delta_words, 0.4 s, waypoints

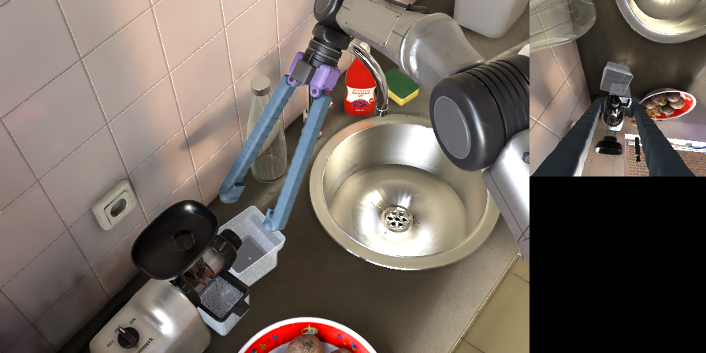R -93 1029 683, -45 71 -55, 76 -1 -64, 85. Camera 1245, -5 81 59, 100 7 0

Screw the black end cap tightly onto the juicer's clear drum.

R right 9 up 16 near 1 tipaway 0
